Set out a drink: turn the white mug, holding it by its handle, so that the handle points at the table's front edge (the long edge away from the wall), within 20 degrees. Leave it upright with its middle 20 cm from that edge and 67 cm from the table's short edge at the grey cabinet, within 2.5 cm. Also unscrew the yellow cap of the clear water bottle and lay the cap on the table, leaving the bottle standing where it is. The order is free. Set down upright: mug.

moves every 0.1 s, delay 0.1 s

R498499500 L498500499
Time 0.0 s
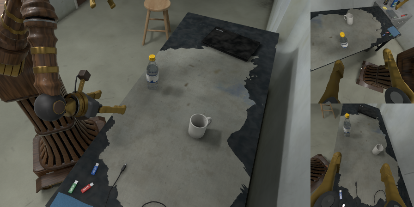C551 R466643369552562559578493438100e423555387 L443629497534567434439463430100e355562559

R498501499 L498501500
R498506499e507511506 L498505500e515513500
R499513499e507519506 L498512500e515520500
R499520499e507527506 L498520499e515528500
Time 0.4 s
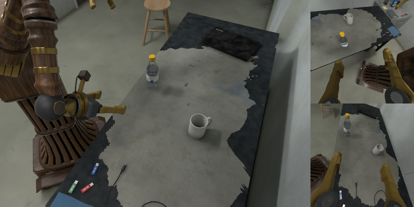C551 R466645369552562559579493438100e423557387 L443631497534567434439463430100e355564559

R499526499e508531505 L498526499e516532500
R498531499e510534503 L499531499e517534501
R498531499e509533503 L499530500e517534501
R498528499e508532504 L498528500e516533500
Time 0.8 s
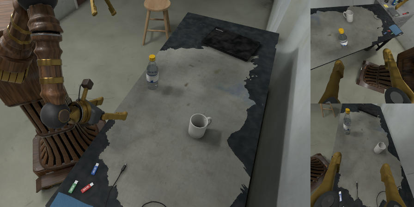C551 R466654369552562559579493438100e424566386 L443641497534567434439463430100e356573559

R498526499e507531505 L498526500e515532500
R498524499e507531506 L498524500e514532500
R498525499e507531506 L498525499e514532500
R499524499e506531507 L499524499e514532499
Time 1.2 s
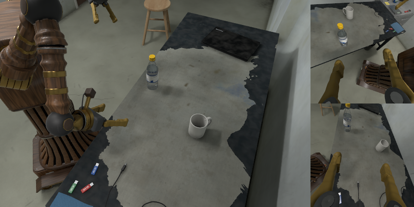C551 R466663369552562559578493438100e424574386 L443649497534567434439463430100e356582560

R498526499e507532506 L498526499e514533499
R498526499e507532506 L498525500e514533499
R498527499e507532505 L498526500e514533500
R499526499e507531505 L498525500e514532500
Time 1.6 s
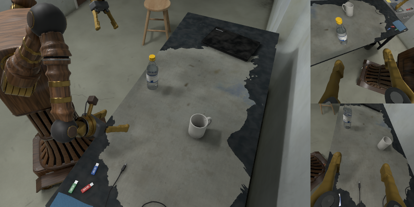C551 R466672369552562559579493438100e424583387 L443658497534567434439463430100e356590559

R499524499e506530506 L499524500e514532500
R499524499e506530506 L499524500e514532500
R498522499e505530507 L499522500e513531499
R498518499e503527508 L498518499e511529498
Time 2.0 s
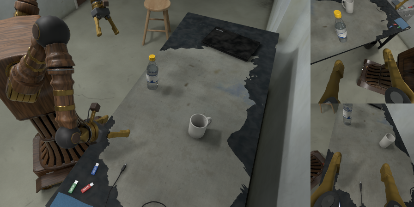C551 R466681369552562559579493438100e424592387 L443667497534567434439463430100e356599559

R498511499e504520508 L498511499
hold
hold
R499500499
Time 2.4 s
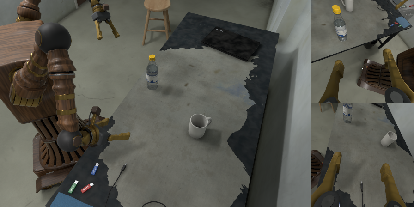C551 R466683369552562559578493438100e423596388 L443670497534567434439463430100e355603559

hold
hold
R498500499511513512460
R498500499522527525460
